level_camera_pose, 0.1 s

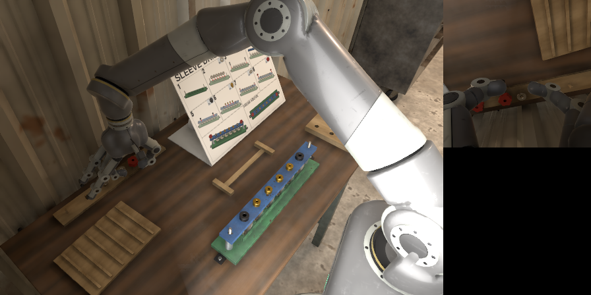R -230 738 623, 0 100 0, -83 0 -55, 33, tips 0 -29 157, 30 124 157, 0 27 160, -30 124 157. Base. Camera 816, 1 72 70, 100 -2 0
R442685406500600500417500445033t500500500i500500500m500500500r500500500 B500500500

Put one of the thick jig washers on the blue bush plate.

R431687406499600500426500432033t500501500
